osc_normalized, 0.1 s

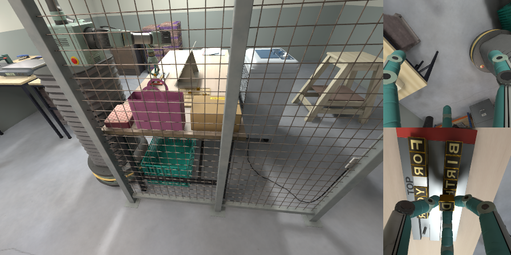R 452 -315 65, -1 0 -100, 39 92 0, 19, tips 0 -21 147, 17 10 146, -9 6 143. L 468 414 269, 0 0 -100, 0 -100 0, 142, tips 0 82 147, 71 -41 147, -71 -41 147. Base. Camera -905 -906 579, 76 16 -63, 17 -98 -5

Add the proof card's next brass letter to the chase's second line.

[0.006, 0.006, 0.001, -0.008, 0.001, -0.013, 0.94, 0.000, 0.000, 0.000, 0.000, 0.000, 0.000, 0.000, 0.000, 0.000, 0.000, 0.000, 0.000, 0.000, 0.000, 0.000, -1.00, 0.000, 0.000, 0.000, 0.000, 0.000, 0.000, 0.000, 0.000, 0.000, 0.000, 0.000, 0.000]
